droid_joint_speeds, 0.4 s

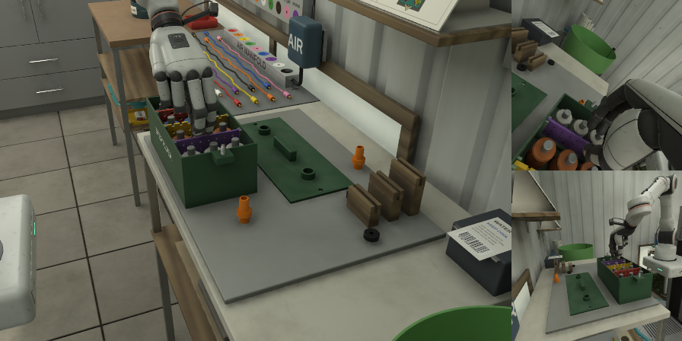R joints -35 19 97 -72 111 96, 533 144 159, 2 -13 -99, 4 -99 13, 26, tips 21 43 177, 34 90 178, 9 90 178, -14 59 83, -31 58 75. Torso joints 458. Base. Camera 321 -763 612, 30 80 -52, 94 -35 0

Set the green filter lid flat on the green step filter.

[0.02, -0.07, -0.03, -0.04, -0.38, -0.30, 0.73, 0.000, 0.000, 0.000, 0.000, 0.000, 0.000, 0.000, 0.000, 0.000, 0.000, -0.004, 0.008, 0.001, -0.003, 0.014, 0.000, 0.000, 0.000, 0.000]
